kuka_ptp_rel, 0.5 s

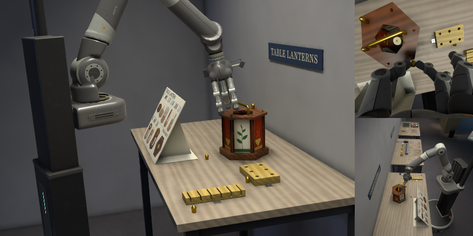R joints 4 21 -12 114 -10 40 100, 570 -147 244, 16 -11 -98, -58 -81 0, 11, tips 0 -20 176, 30 95 176, 0 14 178, -30 95 176. Torso joints 851. Base. Camera -483 -1592 614, 48 85 -23, 86 -50 -6

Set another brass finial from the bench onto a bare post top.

PTP_REL {A1 -0.41, A2 3.07, A3 0.33, A4 -2.10, A5 0.77, A6 -1.04, A7 0.89}
GRIP(0.0)
